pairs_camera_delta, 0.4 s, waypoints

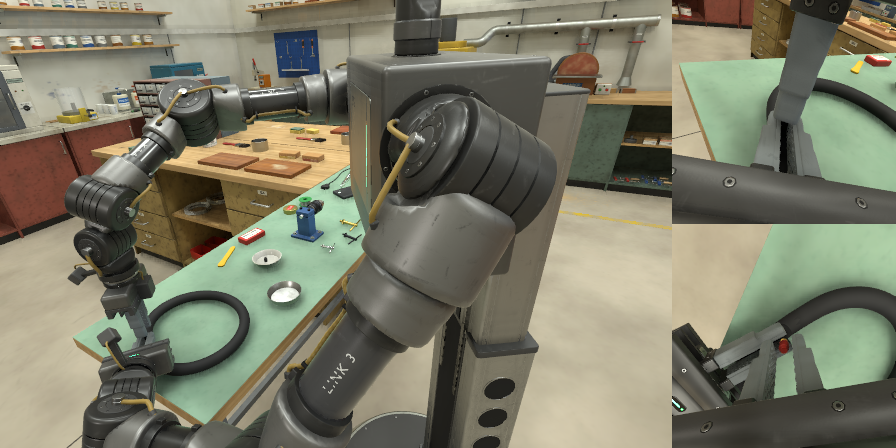R -400 212 729, 5 89 46, -21 -44 87, 18. L -396 242 735, -35 -16 92, 92 -22 31, 9. Base. Camera 568, -5 -89 -46

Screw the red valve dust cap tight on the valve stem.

R: position x=+0 y=+0 z=+0 rotation rx=-2.7 ry=-45.8 rz=-23.6 | L: position x=+0 y=+0 z=+0 grip=-9 | base forward=+0 left=+0 turn_left=+0.0
